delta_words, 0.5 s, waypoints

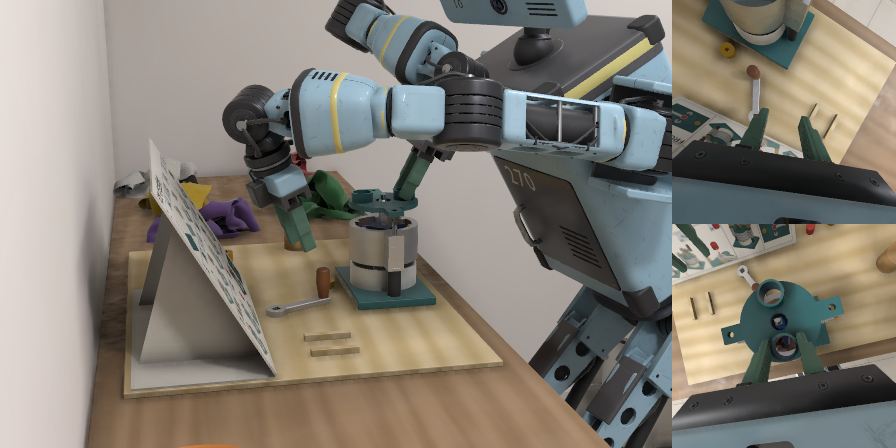R 111 354 1591, -45 89 -7, -15 0 99, 35. L -58 392 1427, 32 94 15, 44 -1 -90, 43. Base. Camera 536, 0 25 97, 100 1 0

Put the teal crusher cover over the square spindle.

R right 3 down 18 away 2 tipnear 3 tipleft 4 close 35 L right 0 tipaway 0 B500500500
